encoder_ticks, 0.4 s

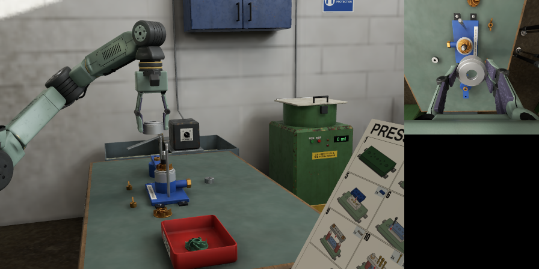R joints -56 120 67 90 57 111 42, 671 16 197, -1 1 -100, -100 -4 1, 57. Torso joints 550. Base. Camera 582 -1113 370, 19 96 -18, 98 -20 -3
1410,3417,2808,3074,2699,3306,2521,57,550,0,0,2048

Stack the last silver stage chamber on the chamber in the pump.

1463,3387,2864,3100,2736,3245,2485,47,550,0,0,2048
